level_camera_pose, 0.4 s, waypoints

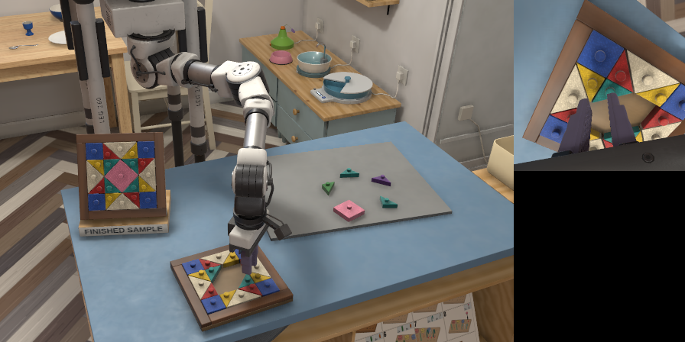R -6 872 966, 0 100 1, -38 1 -92, 20. Base. Camera 936, 1 54 84, 100 -1 0
R499718492500600501462501408020 B500500500

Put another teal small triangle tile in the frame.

R517714520500600500440500420020
